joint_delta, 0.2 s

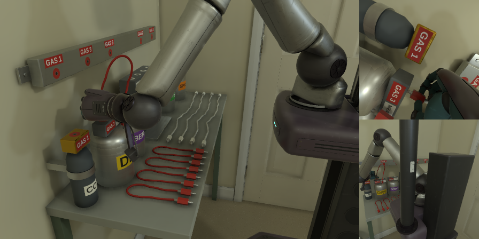R joints -35 50 5 93 79 -71 -120, 613 161 235, 35 -90 -26, 93 36 0, 3, tips 18 34 105, 18 59 108, 6 46 62, -10 43 56, -22 42 51. Torso joints 698. Base. Camera 239 761 508, 23 -88 -41, -97 -26 0

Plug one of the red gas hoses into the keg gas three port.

R499502500502500499503497t504526482i506475481m500500500r501500500l500500500
